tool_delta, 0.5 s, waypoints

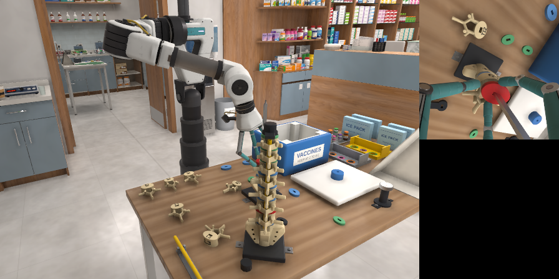R 159 423 874, 28 95 17, 83 -33 45, 36, tips 0 -23 198, 23 11 199, -22 11 199. Base. Camera 566, -1 36 93, 100 3 0

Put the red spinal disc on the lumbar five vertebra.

R500495512500499501485t500499501i495500499m504500499 B500500500
